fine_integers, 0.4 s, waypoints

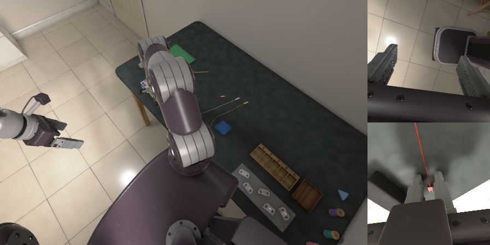R 399 -402 12, -2 -2 -100, -74 67 -1, 20. L 422 -6 312, -9 -35 -93, -100 6 7, 94. Camera -20 -51 867, 27 -36 -90, -80 -60 0
39895,-40177,1247,12703,-28471,255,1983,42210,-635,31234,19433,-20398,2778,9400

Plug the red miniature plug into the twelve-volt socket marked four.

39892,-40186,1247,12839,-28418,362,0,42186,-662,31264,19431,-20402,2795,9400
